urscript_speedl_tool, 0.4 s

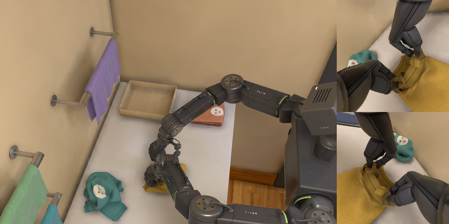R -30 1262 848, 25 97 -3, -94 24 -24, 0, tips 13 32 105, 18 44 106, 4 45 106, -11 38 102, -23 40 92. L -40 1261 756, 25 97 -3, 88 -23 -42, 0, tips 12 -35 104, 18 -47 107, 3 -48 105, -10 -40 103, -23 -42 92. Base. Camera 2121, 0 75 67, 100 0 0

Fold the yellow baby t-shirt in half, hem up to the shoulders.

speedl(in_tool([-0.007, 0.023, 0.037, 0.02, -0.01, 0.00]), a=5) # right
rq_move(255) # right
set_thumb([0.000, 0.000, 0.000]) # right
set_index([0.000, 0.000, 0.000]) # right
set_middle([0.000, 0.000, 0.000]) # right
set_ring([0.000, 0.000, 0.000]) # right
set_little([0.000, 0.000, 0.000]) # right
speedl(in_tool([-0.009, -0.022, 0.038, -0.02, -0.02, 0.00]), a=5) # left
rq_move(255) # left
set_thumb([0.000, 0.000, 0.000]) # left
set_index([0.000, 0.000, 0.000]) # left
set_middle([0.000, 0.000, 0.000]) # left
set_ring([0.000, 0.000, 0.000]) # left
set_little([0.000, 0.000, 0.000]) # left
set_base([0.000, 0.000, 0.000])
